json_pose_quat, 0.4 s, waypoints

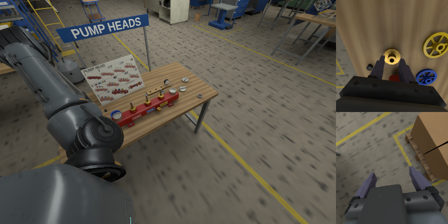R 348 -219 848, 48 0 -88, 0 -100 0, 94. L -130 591 876, 0 0 -100, -6 100 0, 40. Base. Head 75 52. Camera 180 73 1595, 16 60 -78, 96 -26 0
{"right": {"position": [0.348, -0.219, 0.848], "rotation": [0.002, -0.969, 0.000, -0.245], "gripper": 0.094}, "left": {"position": [-0.130, 0.591, 0.876], "rotation": [0.002, 0.031, -1.000, 0.001], "gripper": 0.040}, "base": [0.000, 0.000, 0.000], "head": [1.305, 0.900]}

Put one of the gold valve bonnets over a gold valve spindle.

{"left": {"position": [-0.130, 0.591, 0.852]}, "head": [1.304, 0.901]}
